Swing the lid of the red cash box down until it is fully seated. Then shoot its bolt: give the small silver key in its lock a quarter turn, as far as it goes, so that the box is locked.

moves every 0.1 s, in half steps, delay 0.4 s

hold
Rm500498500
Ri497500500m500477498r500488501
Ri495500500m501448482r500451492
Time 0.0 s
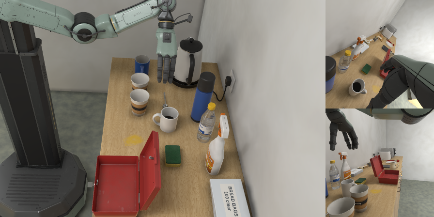C545 R527715524500600500503500400115t519487648i527625649m505626650r484626645e441684540

Ri493500499m502435455r502430465
Rm502453449r503440438
Rm502479464r504471444
hold
Rm500498492r500500491
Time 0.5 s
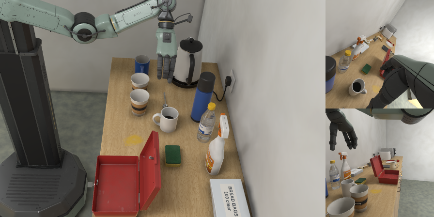C545 R527715524500600500503500400099t519487648i524624649m506586640r483593643e441684540

Ri500501500m500500494r500500498
R497500492500498500500t500503501i500497500
R492500479500496500500t500507501i500494500
R484502455500492500500t500510501i500491500
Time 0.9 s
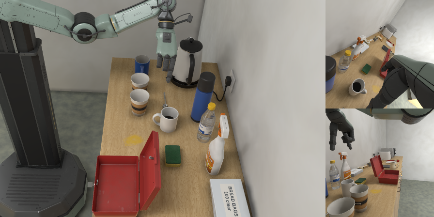C545 R527715524500600500503500400081t520487647i520621650m508552595r487548581e441684540

R476504432500486500500t500511500i500490500
R471506416500482500500t500510500i500490500
R468506408500480500500t500510500i500489500
R468504406500480500500t500511500i500495500
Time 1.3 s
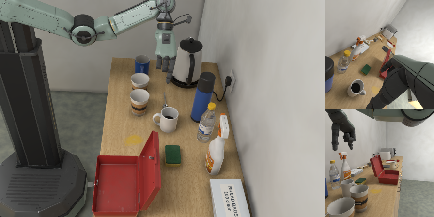C545 R526715521500600500505500400073t520492649i520616650m508553590r487548580e441686539

R470504404500480500500t500505500i500496500
R470506406500480500500t500504500
R468506406498480500500t499500500
R468504404498480500500t500506500i500494500m500500498r500500498
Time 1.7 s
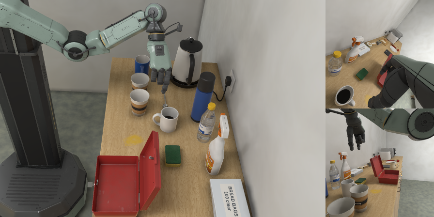C545 R520716502500600500519500402054t520505649i520602650m508553590r487548580e435698529

R468504404500480500500t500501500i500499500m500500499r500500499
R468504406500480500500t500502500i499498500
R468506406500480500500i500503500m500500501r500500501
R468504406500480498500i500502500
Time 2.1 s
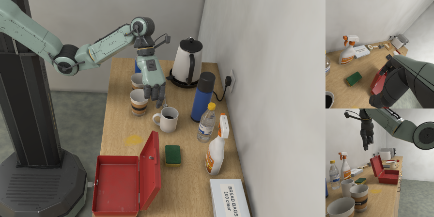C545 R513717481500600500535500406048t519510649i520600650m508553590r487548580e428707517

R468506406500480498500
R468504406498480500500
R468504404498480500500
R470504408500482500500
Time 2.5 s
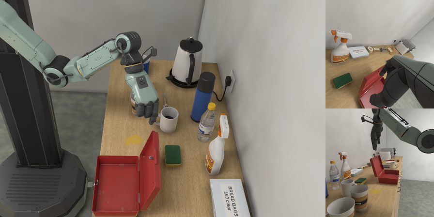C545 R506718459500600500550500413045t519512649i520599650m508553589r487548579e422712505

R471504416500482498500
R476504432500486498500
R484502455500490500500
R492500477
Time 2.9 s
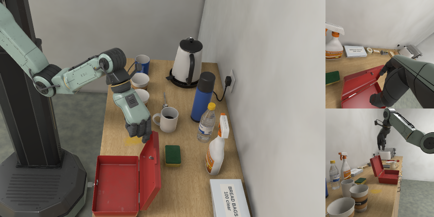C545 R499720438500600500563500422045t519512649i520600650m508553589r487548580e415713492

hold
hold
hold
R502500500
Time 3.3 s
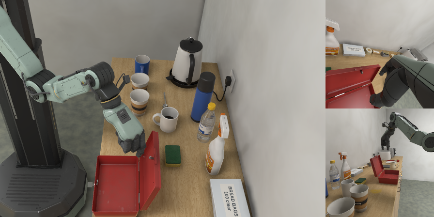C545 R494720425500600500570500429045t519512649i520600650m508553589r487548580e411712483

R512504503500494502500t500504500i499496500
R527510510500486506500t500507500i499493500
R550518518501478510500t500510500i500490500
R568524523501472514500t500502500i500498500
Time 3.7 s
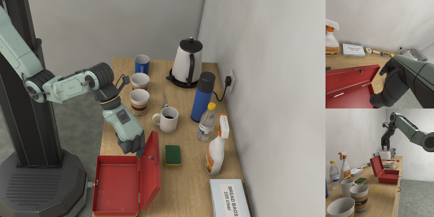C545 R494720425500600500570500429045t519512649i520600650m508553589r487548580e411712482

R572526524501470516500t501510499i502490499m500500498r500500498
R570528522501472514500t500501500i500497500m500500501r499500500
R558534519501476510500t500503500i500496500m500500501
R541540515500484506500t500504499i500495499m500500501r500500501
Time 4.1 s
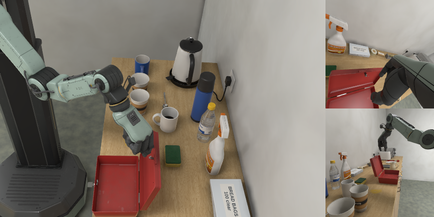C545 R502723427494600500579505438034t519520649i519592650m508553589r487548580e415708482

R523544506500492502500t501514497i502485497m500500496r500500497
R506546502t500501500i499500500m500501500r501500500
R490536499498500496500i499505501m500500501r500500501
R472524498498502494500i498510502
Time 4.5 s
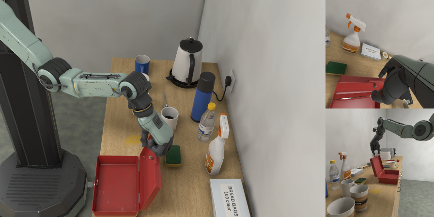C545 R516731432483598499588515455028t519523649i520588650m508552590r486548580e425696481

R453524496495506492500i498510502
R439524491491510493500i498508502
R429526488489512491500
R420532484489516489500
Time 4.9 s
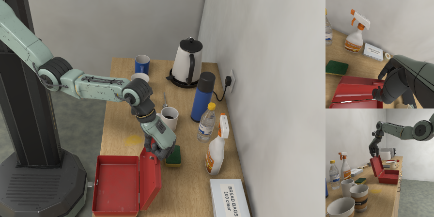C545 R517737433485599497590513457021t520527648i521581648m508553589r487548580e425697482

R418538485489518489500i498496500
R416548485487518487500i498493500
R419558487487520487500i499492499
R427560492487520485500i500491499
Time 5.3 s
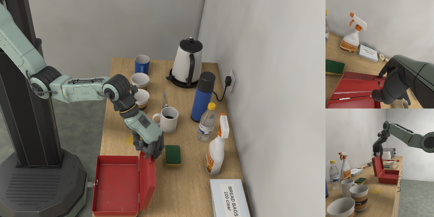C545 R507735433499599488588496452030t519525648i520595651m508552589r486548580e414712487

R434536497480518480500i500497499
R430536506478518478500
R432542508480516476500
R438550503480516476500t501500500
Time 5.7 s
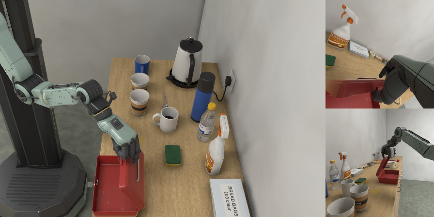C545 R490743430512596476579476443027t519524648i519589650m508552589r486548580e393730497

R446554500480516478500t501504500i501496500m500500499r500500499
R454550500482516479500t501507499i501493499m500500496r500500496
R458546501484514481500
R464540503487510483500t501506499i500495499m500500496r500500496
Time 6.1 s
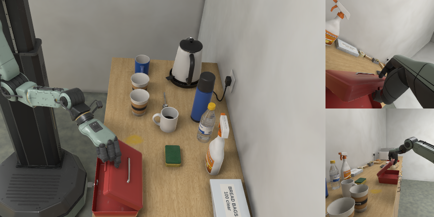C545 R476751430525588459565454440027t519524649i519588650m508552589r486548580e372740510

R472536504489508487500t501504500i500497500m500500496r500500497
R476532502491508491500t501502500i500499500m500500496r500500497
R480530502493506491500i500501500m500500498r500501498
R484530503493504493500t500501500m500500501r500501500
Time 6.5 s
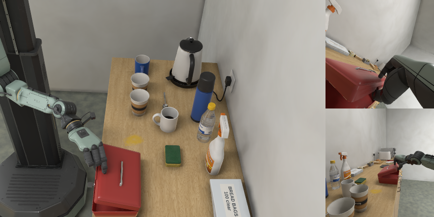C545 R467762430533577445550436441025t519525648i520586650m508552586r486548576e357743520

R488528503496504494500t500499500i500503500m500500507r500500507
R494526500498504496500m500500507
R496526498498502498500
R498522500r500500501
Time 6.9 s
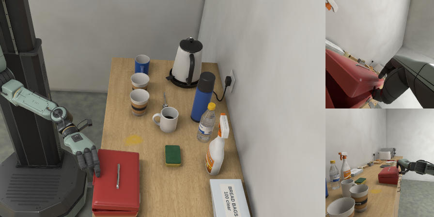C545 R462769430537570439542429444024t520525649i520585649m508552582r486549573e351744523

R500514500i499500500m500500501
hold
hold
hold
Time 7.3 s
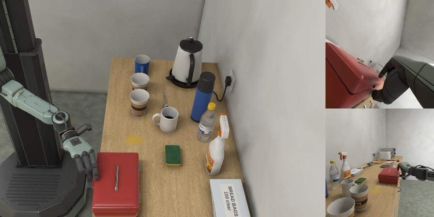C545 R461775430537567436539426445026t519525649i520588650m508552589r486549580e351744524

R494502498502502500500t500501500i500500501
R486500497502502498500t500504500
R474498496500502494500t500508500
R466500497499502490500t500506500i500497499
R470506496501504484500t500505499i501490498m500500499r500500499
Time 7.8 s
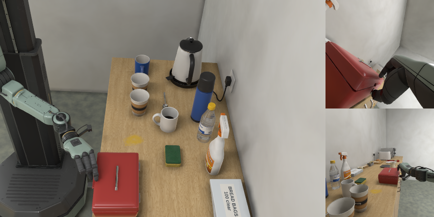C545 R461775430538567436539426445027t519525649i519589650m508552589r486548580e351744523

R478514496500506480500t500499500i500497499m500501500r501500500
R488524495498506480500t500501500i501496500r500500501
R496530494498504478500t500502501i501496501m500500501r500500501
R502530496500504480500i501492500
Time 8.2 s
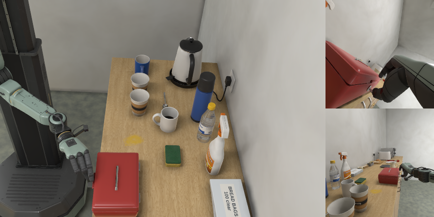C545 R456775430540566436535425444021t520531649i519589650m508552589r486548580e347744526

R506526496501504482500t500503500i500496500
R512516497499504488500t500501500
R518510501500502494500t501510497i501492498m500500498r500500498
R516506501t500501500i500499500m499500500r500500499
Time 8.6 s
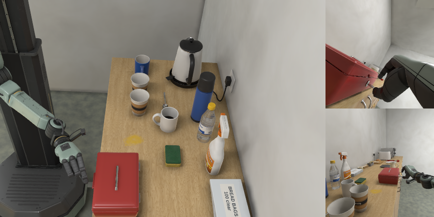C545 R453780428547558434520420444017t520532649i520583650m508553589r487548580e347744525

R510504499t500502500i500498500
R506502500t500506499i501494499m500500498r500500498
Rt499498501i499501501m500500501r500500501
Ri499502501m500500501
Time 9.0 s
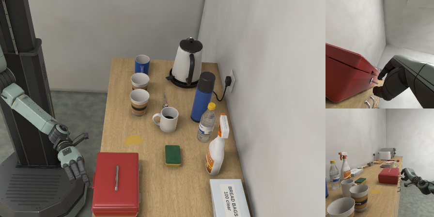C545 R455784428551553433511418444010t520536648i521578649m508552589r487548580e352744522

Rt499494501
Rt500501500i500499500
Rt500506500i500495500
R500498500t500506500i501495500
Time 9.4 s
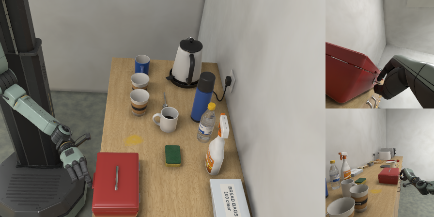C545 R457784428551553433511418443002t520542648i522572649m508552588r487548578e354744522

Rt500506500i501495500
R500498500t500505500i501495500
Rt500505500i500495500
Rt500500499i500495500
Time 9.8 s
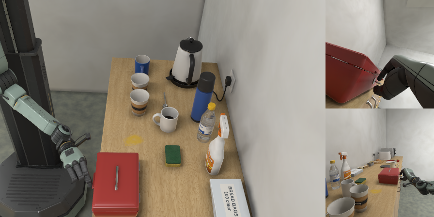C545 R457784428551553433511418443006t520539649i521575650m508552590r487548580e354744522

Rt500504499i500497499
Rt501514495i502488495m500500497r500500498
R500500500504500502500t503524491i504480491m500499496r500500496
R500498500510500501500t503528489i504475489
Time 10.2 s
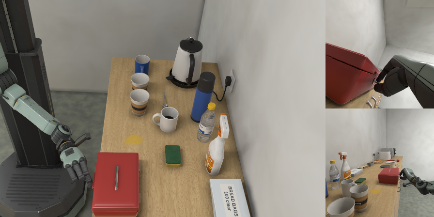C545 R457784428551553433511418443000t519544649i522569651m508552590r487548580e354744522

R500498498516500501500i504476489m501500496r500500496
R500496498522500502500m501500496r500500497
R502496498524500502500m500500496r500500497
R502496496524500502500m500500496r500500497
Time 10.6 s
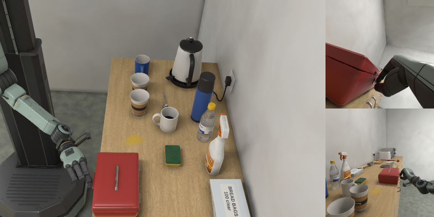C545 R457784428551555434511420442000t519546648i523566650m508552587r487549577e353744522

R500496496522500502500
R500496496522500502500t504525490i501478490m500500496r500501497
R502496496524502502500
R500496496524502502500m500501497r500501497
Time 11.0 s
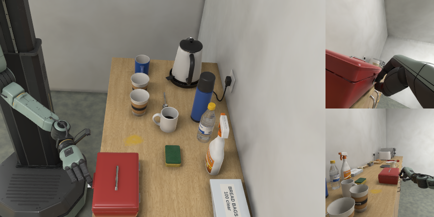C545 R457784428550565443511430429000t520547648i525565649m508552582r487549573e352744523

R500498496524502502500
R500498494526502502500t506526489i504479490m500502499r500501498
R498498494530502504500
R500498494532504503500
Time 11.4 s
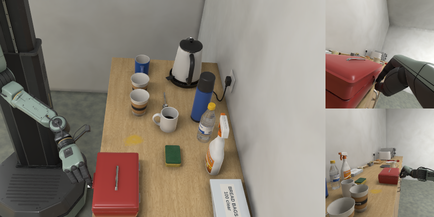C545 R457783427549575455511444418000t519547648i523564649m508552578r487549570e351744523

R500498494534504503500m500500499r500501499
R500498494536504503500
R500500494536504503500
R500500494536506503500
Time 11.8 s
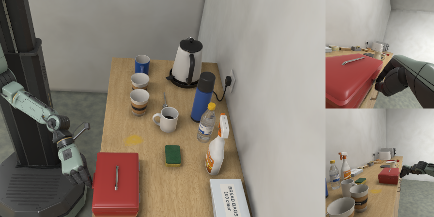C545 R457783427547583471510462408000t519547648i522564649m508554576r487550568e353744522

R500500494536506503500
R500500494534506503500
R500502494534508503500
R500502494536508503500
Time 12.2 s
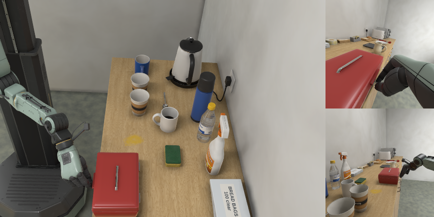C545 R457783427546588492507487401000t518548648i522564649m508554576r487551567e358743517

R498502494536508503500
R498502494534508503500
R500502494534508503500
R498502494534510503500
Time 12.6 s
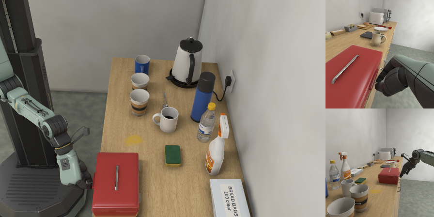C545 R457783426545588513501514401000t518548648i522564649m508554576r487551567e365742510

R498504496534510503500t508525490
R498504496534510503500
R498504496532510503500
R498504496532510503500
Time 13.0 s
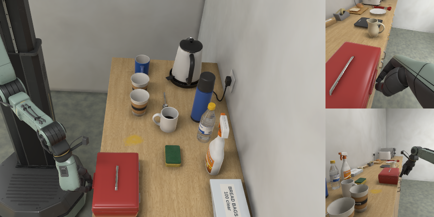C545 R457783426546583533495539408000t518548648i523564649m508554576r487551567e371739501

R498504498528508502500
R498502498520506502500
R498502500512504501500t511527489i503480492
hold
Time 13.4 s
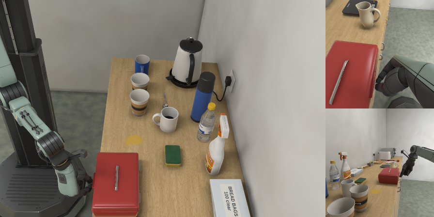C545 R457783426548573549487561422000t517547648i523564649m508554576r487551567e376735491

hold
hold
R500500502500498502500t509520493i502486494
R500500502496496500500t502506499i500496499
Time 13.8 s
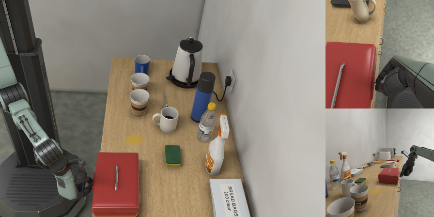C545 R457783425550567555483570431000t516545649i523564649m508554576r487551567e378732486

R500500502494496500500t500499500i500501500
R500500504492496501500
R500500504492496499500i500501500
R500500504492496499500t501500500i500502500
R500500504490496499500t500497500i499504500
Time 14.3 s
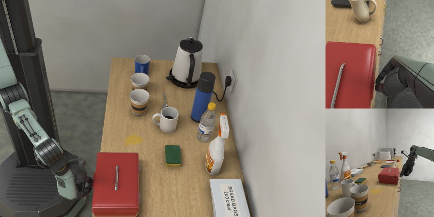C545 R457783425550568554484569429000t516544649i523564649m508554576r487551567e378732486

R498500504490496499500t502492499i498509500m500499505r500498504
R488500503492496501500t502490499i497515500m500499508r500497507
R478498500494498500500t503492500i497516500m500499505r500498509
R462490497496500498500i499507500m500500508r500499507
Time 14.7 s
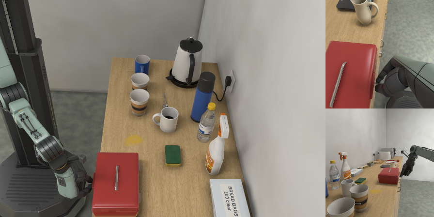C545 R457783425548571551486564425000t516543649i523566649m508554576r487551567e377733488

R448478496i500499501m500500506r500500505
R438464497m500500506r500500503
R433454495t500501500r500500502
R444460497
